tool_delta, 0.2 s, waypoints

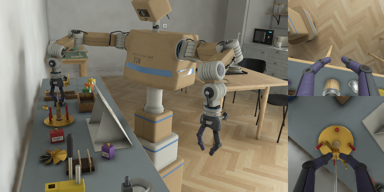R -496 524 1456, 0 100 0, 89 0 -45, 15, tips 0 -16 145, 0 15 146. L 260 496 887, 0 100 0, 53 0 -85, 27, tips 0 22 146, 0 -21 146. Base. Camera 653, 1 31 95, 100 -3 0

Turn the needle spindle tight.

R500499500500500514485t500524488i500464479 L500500500500500500499t500500500i500500500 B500500500
